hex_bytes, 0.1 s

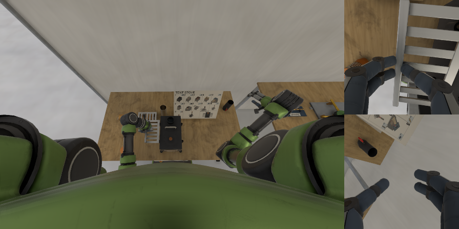R 513 627 393, -14 66 74, -61 -65 46, 40, tips 0 -29 146, 12 28 147, -12 28 146. L -191 834 241, -8 100 0, 100 8 1, 5, tips 0 7 144, 12 -16 146, -12 -16 146. Base. Head 0 66. Camera 1070, 0 91 41, 100 0 0

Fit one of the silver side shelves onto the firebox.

800800800800800800AFA80080080080080080080080080080280D83D8157FD800FFF800800800800800800800800800800800800800800
